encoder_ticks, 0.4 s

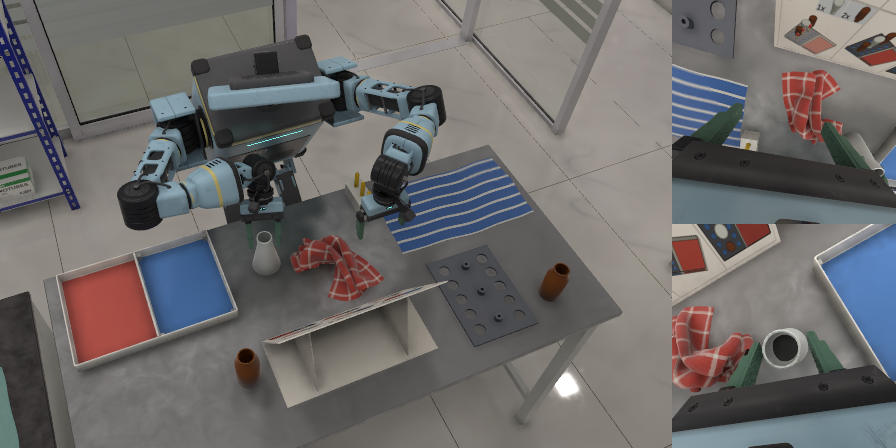R joints 137 33 -94 134 76 -98 117, 432 -130 957, 48 -14 -86, -28 -96 0, 62. L joints 147 25 -100 78 113 -96 52, 566 146 1051, 0 0 -100, 0 -100 0, 110. Torso joints 350. Base. Camera 1432 -422 2361, -55 28 -79, 41 91 4
3608,2422,982,3578,2916,932,3374,62,3723,2338,911,2939,3330,952,2640,110,350,0,0,2048

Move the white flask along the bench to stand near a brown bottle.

3610,2424,984,3578,2918,932,3371,22,3723,2338,911,2940,3330,952,2641,110,350,0,0,2048
